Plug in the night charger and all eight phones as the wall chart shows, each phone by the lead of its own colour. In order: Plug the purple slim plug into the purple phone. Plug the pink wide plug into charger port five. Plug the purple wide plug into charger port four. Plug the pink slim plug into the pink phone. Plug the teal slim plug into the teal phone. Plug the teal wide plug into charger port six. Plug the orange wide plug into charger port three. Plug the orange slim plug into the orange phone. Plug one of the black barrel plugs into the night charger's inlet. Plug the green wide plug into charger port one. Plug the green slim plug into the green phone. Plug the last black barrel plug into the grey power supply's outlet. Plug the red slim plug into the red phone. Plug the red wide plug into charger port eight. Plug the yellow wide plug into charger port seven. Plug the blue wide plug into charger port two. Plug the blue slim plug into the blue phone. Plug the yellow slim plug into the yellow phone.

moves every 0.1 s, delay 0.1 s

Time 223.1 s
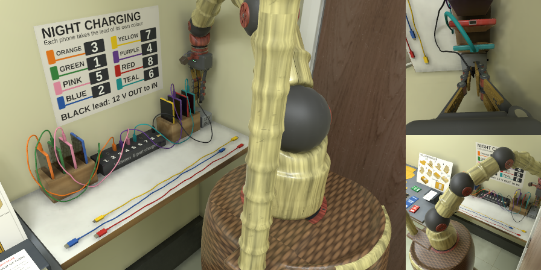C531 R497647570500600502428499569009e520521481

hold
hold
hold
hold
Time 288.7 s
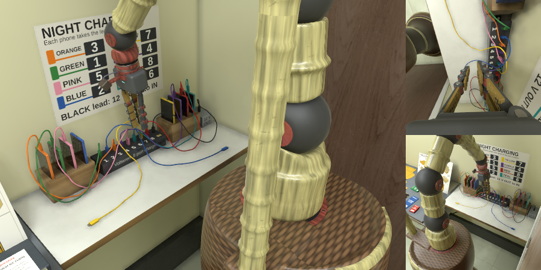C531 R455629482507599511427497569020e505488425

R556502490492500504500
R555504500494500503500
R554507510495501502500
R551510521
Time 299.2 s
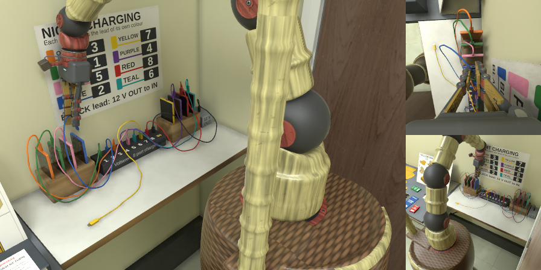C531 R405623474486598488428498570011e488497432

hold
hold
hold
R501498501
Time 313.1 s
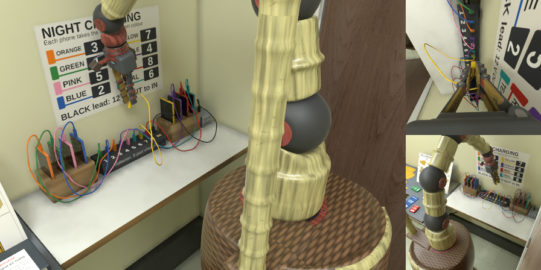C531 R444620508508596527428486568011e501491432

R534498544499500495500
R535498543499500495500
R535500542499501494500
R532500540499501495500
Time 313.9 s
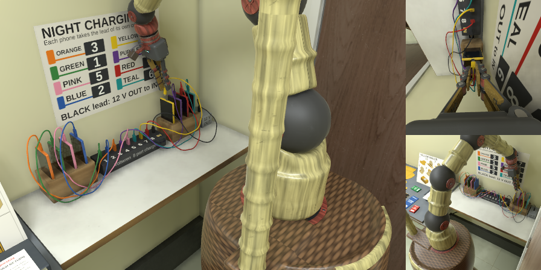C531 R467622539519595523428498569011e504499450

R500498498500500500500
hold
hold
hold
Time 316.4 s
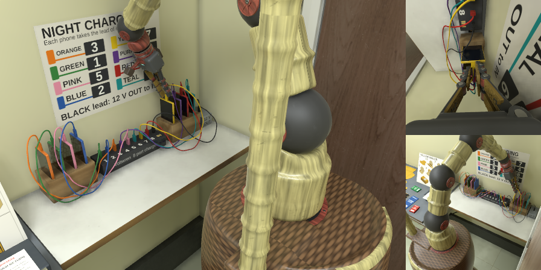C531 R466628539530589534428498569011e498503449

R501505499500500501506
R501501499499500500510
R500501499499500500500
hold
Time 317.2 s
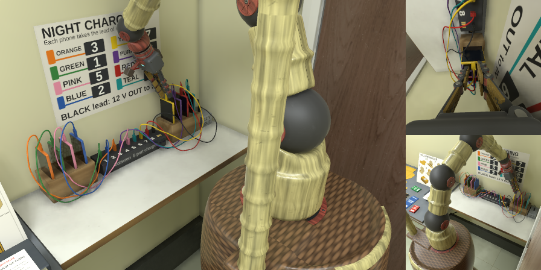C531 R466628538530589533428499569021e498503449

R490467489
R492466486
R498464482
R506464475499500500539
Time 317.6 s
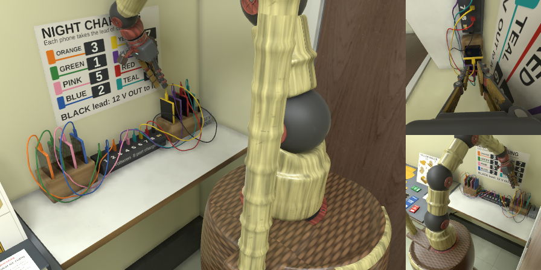C531 R463616534530589534428498569021e500497444

R518469467497500503500
R529478460494501505500
R537488456492501507500
R539495456490500508500
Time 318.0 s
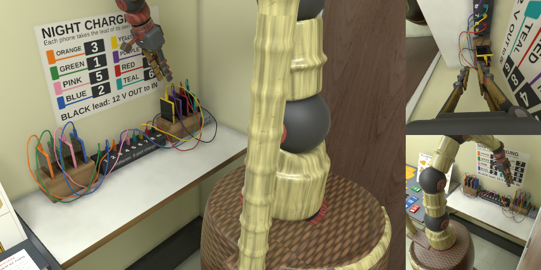C531 R470605520526592529428498569024e509487432

R540498456489500508500
R539498456489500508500
R539498455489500508500
R540499455489500508500
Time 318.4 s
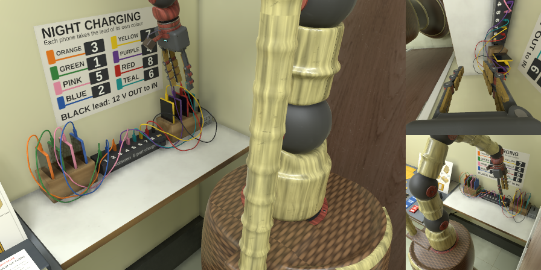C531 R486604502514597517428499569057e524479420

R539498456490501508500
R536498459490501508500
R529498466492500506500
R521499476494500504500
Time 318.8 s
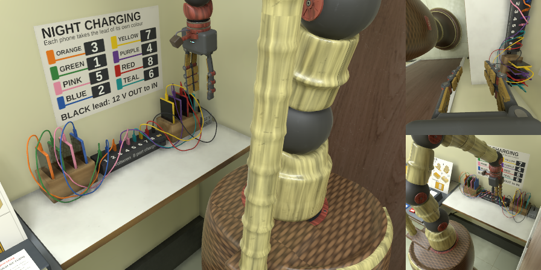C531 R500604485503600504428499569060e536474407

R511500488496500502500
R505500496
hold
hold
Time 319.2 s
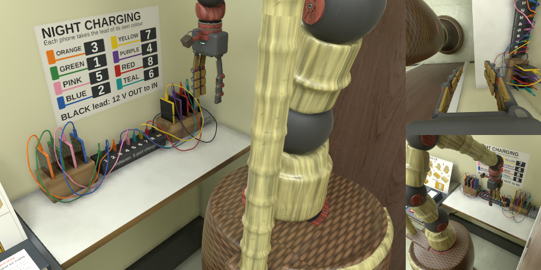C531 R504604480500600500428500569060e539474403

hold
hold
hold
R501498498
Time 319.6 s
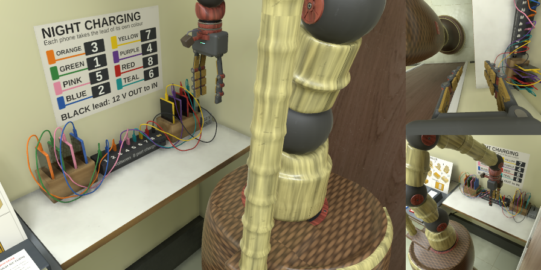C531 R504604480500600500428500569060e539474403

hold
hold
R501499499
hold
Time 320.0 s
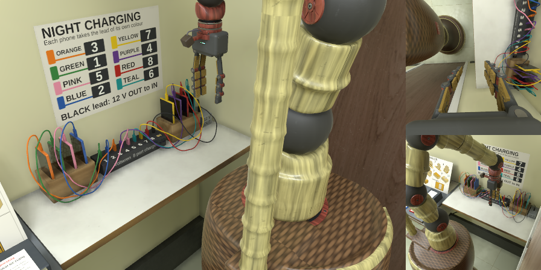C531 R504604480500600500428500569060e540473402

hold
hold
hold
hold
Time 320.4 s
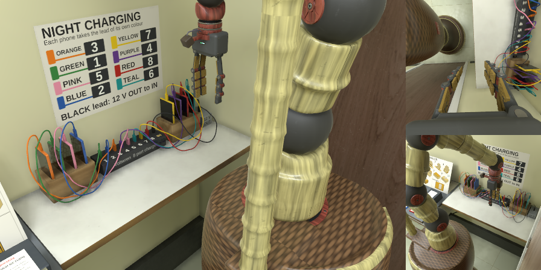C531 R504604480500600500428500569060e540474402

hold
hold
hold
hold
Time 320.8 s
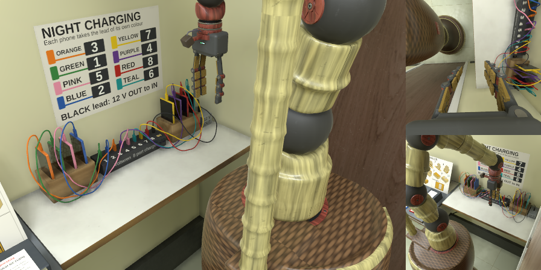C531 R504604480500600500428500569060e540474402

done
